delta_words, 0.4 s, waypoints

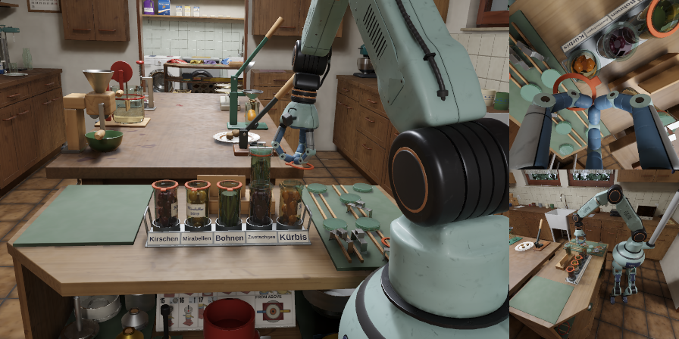R 104 300 1004, -10 99 -5, -56 -1 83, 4, tips 0 -12 132, 8 5 132, -8 5 132. Base. Camera 465, 1 30 95, 100 -3 0

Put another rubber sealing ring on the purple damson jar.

R left 70 up 4 near 20 tipaway 4 ccw 48 tipleft 6 close 4t500506496i498495498m503496496 B500500500
